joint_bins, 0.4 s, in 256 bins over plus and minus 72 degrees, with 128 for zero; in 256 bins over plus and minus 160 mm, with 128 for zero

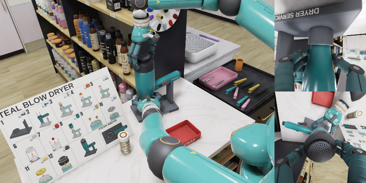R joints 107 63 -89 66 -72 90 133, 573 -315 271, 2 1 -100, 32 95 1, 75, tips 0 -47 145, 12 45 147, -12 45 147. L joints 90 -4 -101 42 -41 -9 51, 571 -312 84, 50 -80 -34, 85 53 0, 51, tips 0 35 145, 12 -32 146, -12 -36 147. Torso joints 478. Base. Camera 197 410 735, 40 -69 -60, -89 -45 -8

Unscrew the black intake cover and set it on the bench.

126 127 132 127 125 130 40 122 128 128 128 128 128 128 128 128 128 127 128 129 128 127 128 128 75 128 128 128 128 128 128 128 128 128 128 128 128 128
